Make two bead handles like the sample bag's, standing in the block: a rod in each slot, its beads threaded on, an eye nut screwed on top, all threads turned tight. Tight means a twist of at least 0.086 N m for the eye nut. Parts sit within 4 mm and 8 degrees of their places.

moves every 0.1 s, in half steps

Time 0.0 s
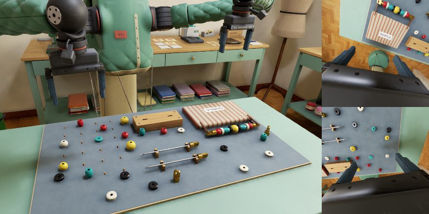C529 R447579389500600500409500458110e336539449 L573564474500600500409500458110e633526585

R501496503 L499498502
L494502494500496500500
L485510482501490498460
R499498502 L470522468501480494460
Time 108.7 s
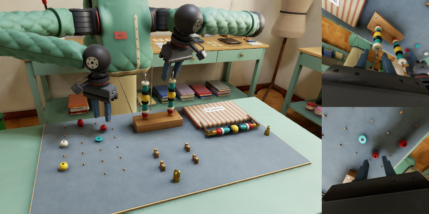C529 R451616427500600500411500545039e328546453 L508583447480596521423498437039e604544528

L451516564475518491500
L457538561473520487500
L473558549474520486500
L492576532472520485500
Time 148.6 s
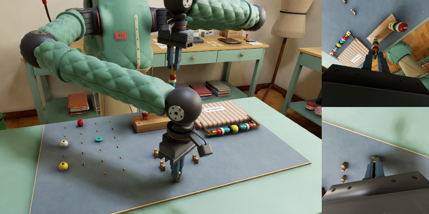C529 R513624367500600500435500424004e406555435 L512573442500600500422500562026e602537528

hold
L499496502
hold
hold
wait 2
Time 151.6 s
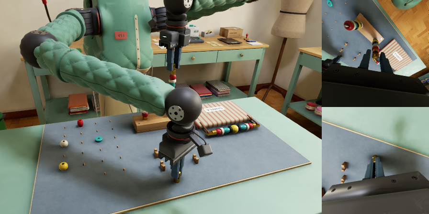C529 R513624367500600500435500424004e406555435 L512573442500600500556500583027e598507535

L501496503500386500500e483472498
L501498503500388500500
L500496504500386500500
L499496502500394500473
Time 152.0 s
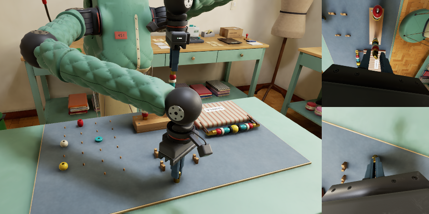C529 R513624367500600500435500424004e406555435 L512573442500600500477500597027e595499537

L499496502500434500500
L501498503500472500500
hold
L501498503
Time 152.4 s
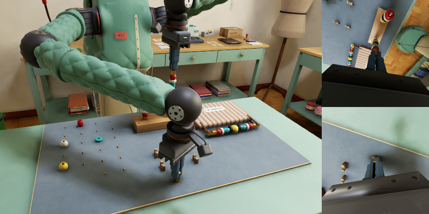C529 R513624367500600500435500424004e406555435 L512573442500600500457500590004e594496537

hold
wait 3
L498498504500540500506e499522486
L498498504500580500500
L501498503500598500500
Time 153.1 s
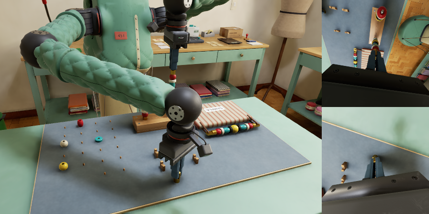C529 R513624367500600500435500424004e406555435 L512573442500600500484500599004e594499537

L502498501500600500500
L501498503500600500500
L501498503500602500500e509542484
L501498503500600500500
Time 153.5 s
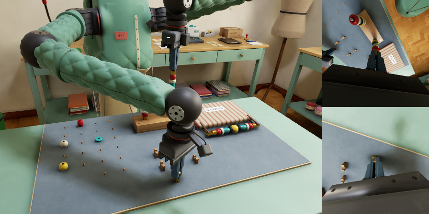C529 R513624367500600500435500424004e406555435 L512573442500600500555500583004e597506535

L501498503500598500500
L501498503499600502500
L499498502499600502500e506540485
L499498502500598500500
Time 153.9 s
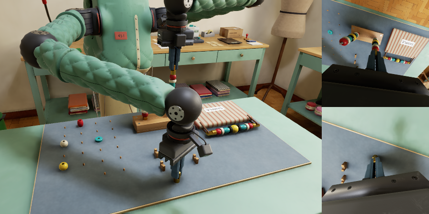C529 R513624367500600500435500424004e406555435 L512573442500600500597500525004e600513534

L498498504500598500500
L498498504500600500500
L501498503500600500500e501534487
L501498503500598500500
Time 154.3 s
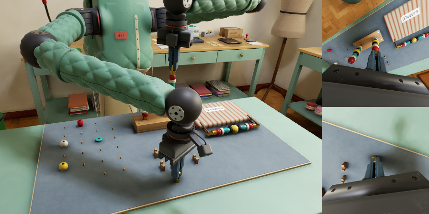C529 R513624367500600500435500424004e406555435 L512573442500600500589500455004e601518532

L501498503500598500500
L499498502500590500500
L499498502500580500500e498526487
L498498504500570500500
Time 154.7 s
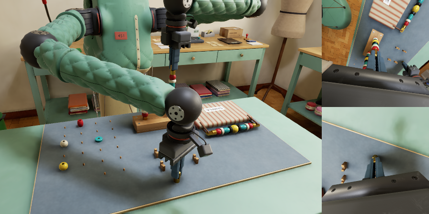C529 R513624367500600500435500424004e406555435 L512573442500600500543500410004e601523531

L500498504500562500500
L501498503499550502506
L499498502499540502500
L499498502500524500506
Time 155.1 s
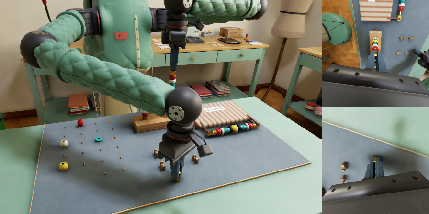C529 R513624367500600500435500424004e406555435 L512573442500600500508500400006e602525531

L499498502500510500500
L501498503500504500506
hold
hold
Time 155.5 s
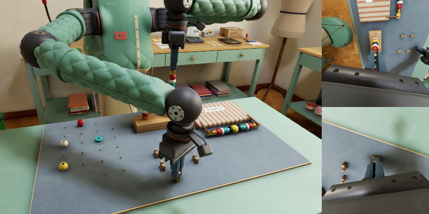C529 R513624367500600500435500424004e406555435 L512573442500600500503500400007e602526531

hold
L499498502500500500527
hold
hold
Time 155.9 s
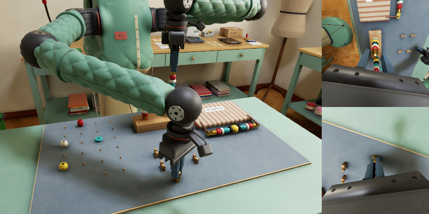C529 R513624367500600500435500424004e406555435 L512573442500600500504500400034e602526531

hold
R500486504 L507498504500504500500
R500468509500502500500 L518502505500508500500
R495444525500510500500e504480500 L530506507500512500500
R488426546500522500500e484466500 L538508510498518499500
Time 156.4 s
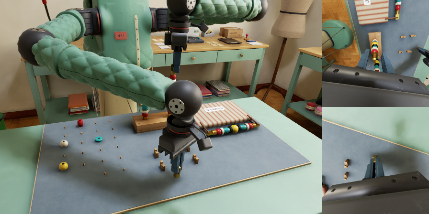C529 R513618369500600500432500426004e404552435 L516574442500600500498500400034e604527532

R482416566500530500500 L541512513498522499500
R478416577500534500500 L541514516500526500500
R475420582502538501500 L540516518500528500500
R474424584502538501500 L538518523500528500500
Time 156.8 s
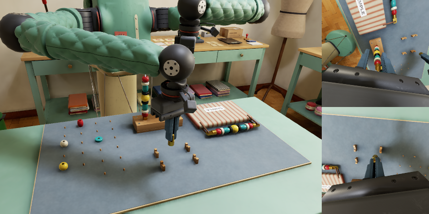C529 R508601384500600499416500445004e391542435 L525577445500600500480500402034e610531538

R472426585502538501500 L536516526500528500500
R471424587502540501500 L535514531500528500500e522516526
R468424587502540501500e463466509 L537514532500528500500
R468428587500538500500e465464510 L537514532500528500500
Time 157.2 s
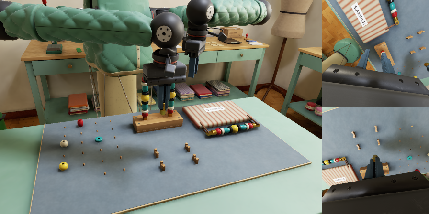C529 R502586401500600499404500471004e380533437 L532581451500600500460500408034e616533546

R466428591500538500500e464464512 L536514529500528500500
R466434591503538499500 L534512525500524500500
R467438589503536499500 L529508518500518500500
R464444587502534501500 L522506514501514498500
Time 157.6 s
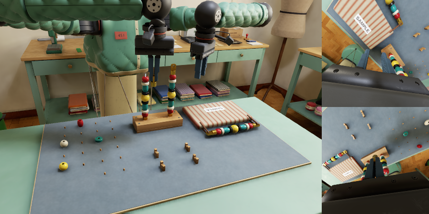C529 R495572420500600499400500498004e370525440 L540584456500600499444499417034e621536553

R465456581502530501500 L515504510501510498500
R472472564502522501500e480488507
R481486542502512501500e491492504 L501496503500502500500
R491492520
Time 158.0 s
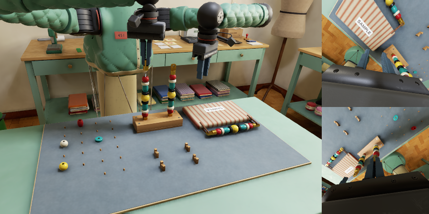C529 R489566434500600500401500515004e363521443 L542585457500600500440500420034e622537554

R499496506
hold
hold
R500508504
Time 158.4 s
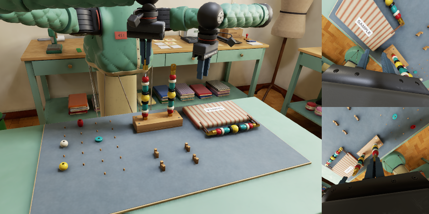C529 R489566434499600500401499515004e363521443 L542585457500600500440500420034e622537554

R501520507
R500522504 L499498502
R499518502
R499508502
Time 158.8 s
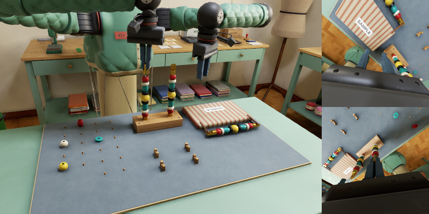C529 R489571434500600500401499515004e363523442 L542585457500600500440500420034e622537554

hold
hold
R500502504498500499504
R499506502498508499500
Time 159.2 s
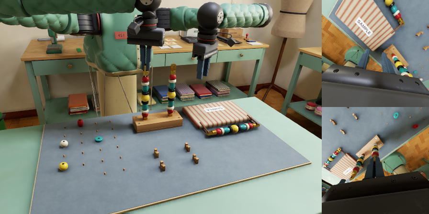C529 R489572435500600500401500515004e363523442 L542585457500600500440500420034e622537554

R499504502500544500500
R499500502500584500500e509490500
R501500503500604500500
R499500502500608500500e508484502
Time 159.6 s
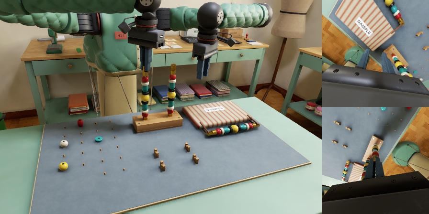C529 R489572435500600500422500562004e363521443 L542585457500600500440500420034e622537554

R499500502500608500500
R499500502500612500500e510482503
R499500502500610500500
R499500502500608500500e510482503
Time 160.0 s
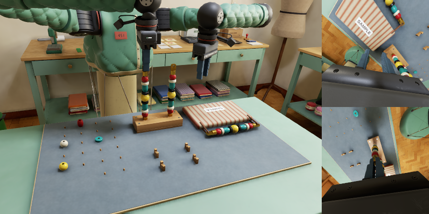C529 R489572435500600500490500599004e363516445 L542585457500600500440500420034e622537554

R499500502500608500500
R498500504500610500500e511480504
R498500504500608500500
R498500504500608500500
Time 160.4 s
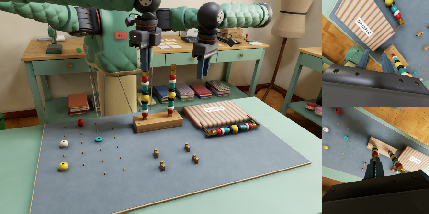C529 R489572435500600499564500577004e363511446 L542585457500600500440500420034e622537554

R499500502502610501500e514480503
R499500502502608501500
R499500502500608500500e515476506
R498500504500608500500
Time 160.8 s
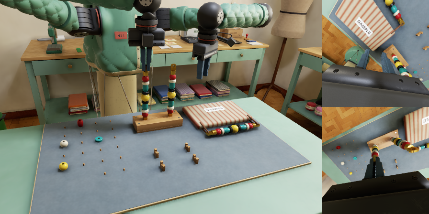C529 R489572434500600500598500517004e363505449 L542585457500600500440500420034e622537554

R498500504500610500500e517476507
R498500504500608500500
R501500503501608498500e518474508
R499500502501608498500
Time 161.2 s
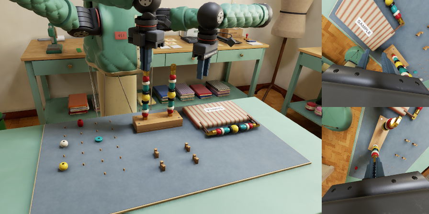C529 R489572435500600499575500434004e364498452 L542585457500600500440500420034e622537554

R499500502500610500500
R499500502500604500523e523474508
R499500502500568500500
R498500504500526500500
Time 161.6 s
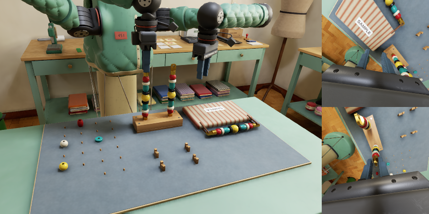C529 R489573435500600500517500401027e366491455 L542585457500600500440500420034e622537554

hold
R499496502500500500500
hold
hold
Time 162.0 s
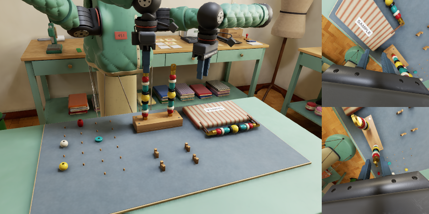C529 R489573435500600500514500401027e366491455 L542585457500600500440500420034e622537554

hold
hold
R499496502500454500500
R499496502500408500500
R497498501500388500500e502544476
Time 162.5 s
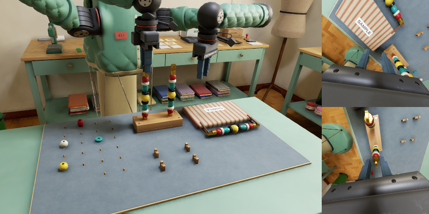C529 R489572435500600500546500411027e365495453 L542585457500600500440500420034e622537554

R497498501500388500500
R499496502500386500500
R499496502500388500500e506540481
R500498500500388500500
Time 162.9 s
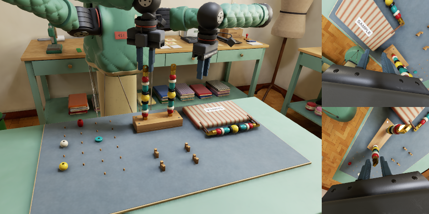C529 R489572434500600500596500473027e364502450 L542585457500600500440500420034e622537554

R499496502500386500500e508536482
R499498502500386500500
R499496502500386500500
R499500502500386500500e509536484
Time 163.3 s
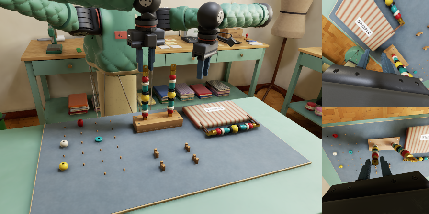C529 R489572434500600500584500554027e363509447 L542585457500600500440500420034e622537554

R499498502500388500500
R498496504500386500500e507530488
R498498504500386500500
R501496503500388500500
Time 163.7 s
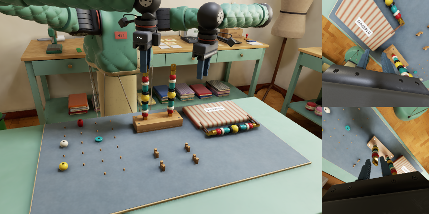C529 R488572434500600500517500599027e362514445 L542585457500600500440500420034e622537554

R501496503500388500500e511530488
R499498502500388500500
R499498502500386500500e508528489
R501498503500388500500
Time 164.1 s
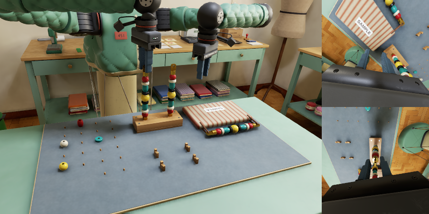C529 R489572434500600500438500578027e362520443 L542585457500600500440500420034e622537554

R501496503500390500500
R498498504500386500500e510530490
R499498502500386500500
R501498503500388500500e514522492
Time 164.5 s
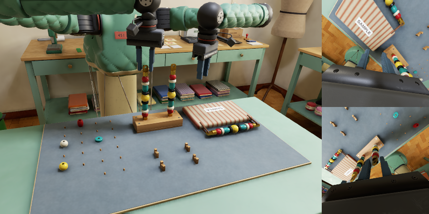C529 R489572434500600500400500508027e363525442 L542585457500600500440500420034e622537554

R499498502500386500500
R499496502500386500500
R499498502500388500500e514524492
R501498503500388500500
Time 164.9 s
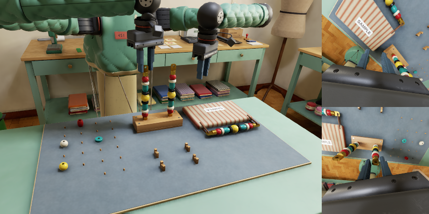C529 R489572434500600500428500431027e363529441 L542585457500600500440500420034e622537554

R500496504499396502473
R498498504499434502500
R499496502500474500500
hold
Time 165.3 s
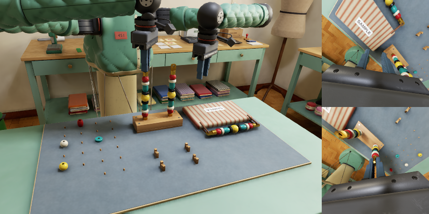C529 R489572434500600500471500404004e363532440 L542585457500600500440500420034e622537554

hold
hold
hold
R501498503500546500504e510494499
R501498503500592500500
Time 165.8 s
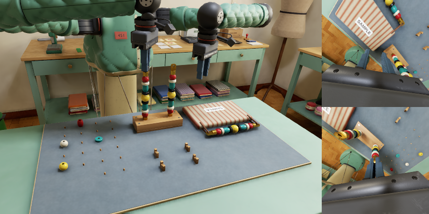C529 R489572434500600500460500408004e363531441 L542585457500600500440500420034e622537554

R501498503500612500500e506486501
R499498502500614500500
R499498502500614500500e506486501
R499498502500612500500
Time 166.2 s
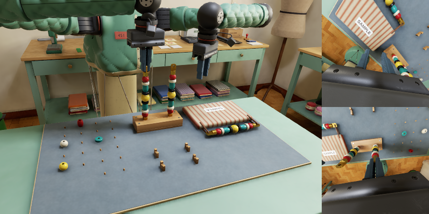C529 R489572434500600500405500468004e363526442 L542585457500600500440500420034e622537554

R499498502500614500500
R498498504500612500500e508486502
R498498504500612500500
R501498503500612500500e510482503
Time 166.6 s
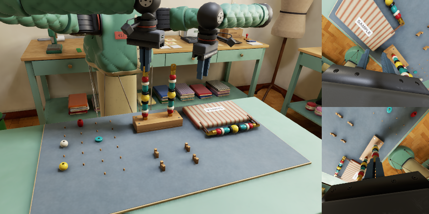C529 R489572434500600500412500548004e362522443 L542585457500600500440500420034e622537554

R501498503500614500500
R499498502500610500500
R499498502500614500500e511484501
R499498502500614500500
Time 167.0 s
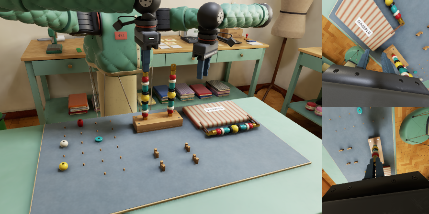C529 R489572434500600500478500598004e362517444 L542585457500600500440500420034e622537554

R498498504499610502500e512482502
R498498504499612502500
R499498502500614500500e513476505
R499498502500612500500
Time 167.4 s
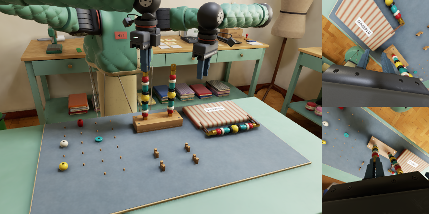C529 R489572434500600500548500588004e362512446 L542585457500600500440500420034e622537554

R499498502500614500500
R499498502500614500500e515476506
R499498502500612500500
R498498504500612500500
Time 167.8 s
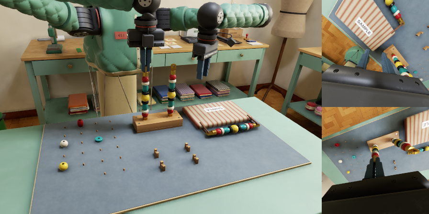C529 R489572434500600500599500514004e363506448 L542585457500600500440500420034e622537554

R500498504500612500500e518476505
R501498503500614500500
R501498503500614500500
R499498502500612500500e520472509
